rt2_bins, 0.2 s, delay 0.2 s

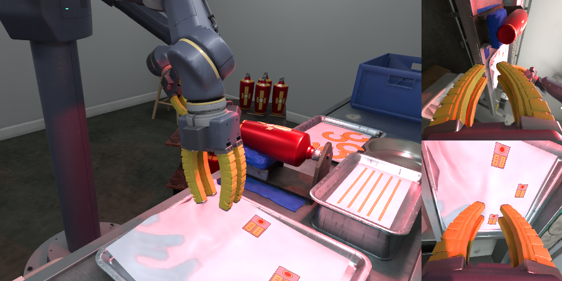R 661 -608 120, 17 -10 -98, 87 -44 20, 30. L 547 -198 132, 61 -65 -45, 41 -22 88, 21. Camera 702 -1077 449, -11 90 -42, 99 14 4

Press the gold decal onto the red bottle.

0 107 133 150 127 129 128 29 128 128 128 128 128 128 209
